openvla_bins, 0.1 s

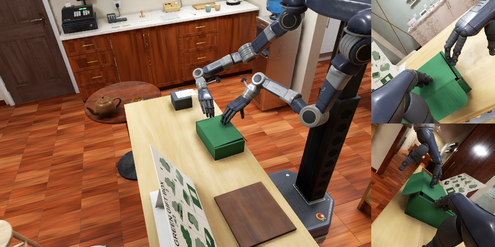R 136 -58 1490, 13 97 22, 13 20 -97, 96, tips 15 -12 123, 21 100 126, 4 106 125, -12 107 122, -28 104 102. L 243 -24 1385, -3 82 57, 94 -18 30, 96, tips 15 12 123, 21 -105 124, 4 -105 125, -13 -107 121, -28 -104 102. Base. Camera 914, -7 -80 -60

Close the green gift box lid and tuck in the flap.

128 128 128 128 128 128 226 128 128 128 128 128 128 128 128 128 128 128 128 128 128 128 128 128 128 128 128 128 255 128 128 128 128 128 128 129 128 128 128 128 128 128 128 128 128 128 128
